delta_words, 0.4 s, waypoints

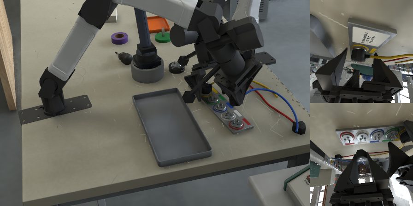R 176 678 971, 46 84 29, -54 1 84, 29. L 125 730 1072, 23 81 -53, 91 1 41, 75. Camera 747, -3 58 82, 100 4 0

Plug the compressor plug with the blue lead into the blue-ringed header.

R left 16 down 5 away 10 tipaway 1 cw 8 tipleft 1 close 10 L left 3 up 37 away 3 tipleft 1 close 1
